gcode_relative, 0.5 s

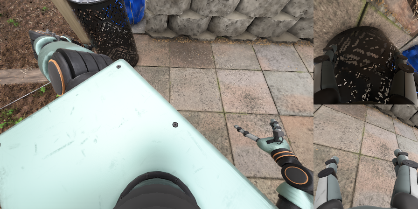R 503 -216 234, 65 49 -59, 74 -57 34, 126, tips 0 -75 146, 12 74 147, -12 74 147. L 199 853 104, 50 19 -84, 28 89 37, 126, tips 0 77 145, 12 -74 146, -12 -78 145. Head 48 69. Camera 88 42 749, 24 27 -93, 74 -67 0

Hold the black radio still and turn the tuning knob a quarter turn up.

T1 G91 G1 X-0.2 Y-2.0 Z0.0 A-0.1 B0.0 C-0.2 S126.1
T2 G91 G1 X15.8 Y-5.0 Z0.0 A0.2 B0.1 C-1.1 S120.7
T2 M100 (thumb) 0.0 -2.8 0.7
T2 M100 (middle) 0.0 3.7 0.6
